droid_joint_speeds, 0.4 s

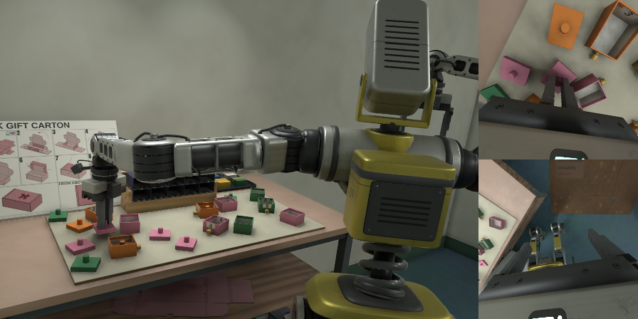R joints 148 45 -116 106 -48 97 -125, 352 -197 342, 0 0 -100, 0 -100 0, 110. L joints 97 122 -101 83 -93 84 -152, 127 679 54, 0 0 -100, 91 -41 0, 13. Torso joints 361. Base. Camera -832 280 490, 97 5 -23, 7 -99 9

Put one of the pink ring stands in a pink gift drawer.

[0.00, 0.00, 0.00, 0.01, 0.00, -0.01, 0.00, 0.00, -0.04, -0.12, 0.32, 0.42, 0.00, 0.32, -0.04, 1.00, 0.003, 0.000, 0.000, 0.000]
